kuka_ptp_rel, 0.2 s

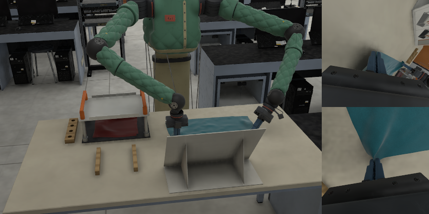R joints 79 30 -110 89 80 -64 -118, 790 -91 35, -1 1 -100, -3 100 1, 3. L joints 64 59 -95 92 111 -31 36, 785 330 41, 27 -59 -76, 32 -69 65, 2. Torso joints 829. Base. Camera 2353 -319 1029, -88 8 -46, 11 99 -2

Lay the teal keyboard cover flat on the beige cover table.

R: PTP_REL {A1 -0.94, A2 -1.26, A3 0.82, A4 -4.50, A5 1.37, A6 0.07, A7 -3.51}
R: GRIP(5.1)
L: PTP_REL {A1 -0.24, A2 -2.22, A3 1.11, A4 -3.97, A5 0.87, A6 -2.02, A7 -1.33}
L: GRIP(0.0)
